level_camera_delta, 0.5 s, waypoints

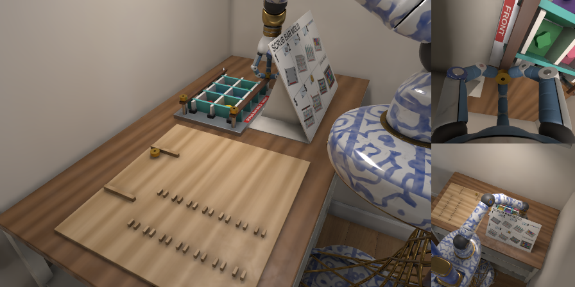R 179 453 1032, -1 100 0, -77 -1 64, 21, tips 0 -19 134, 16 9 134, -16 8 134. Base. Camera 522, -1 59 81, 100 2 0

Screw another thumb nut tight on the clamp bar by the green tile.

R500501500498597500484t500506496i493496494m507496494 B500500500
